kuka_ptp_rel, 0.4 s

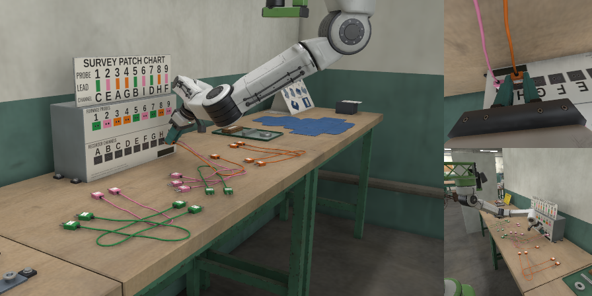R joints -35 55 76 83 -30 -71 -43, 967 -87 79, 57 0 -82, 0 100 0, 24. Torso joints 531. Base. Camera -16 1195 449, 50 -83 -24, -86 -52 2

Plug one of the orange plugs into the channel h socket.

PTP_REL {A1 2.85, A2 1.00, A3 -1.73, A4 -4.85, A5 -0.23, A6 1.49, A7 1.10}
GRIP(0.0)
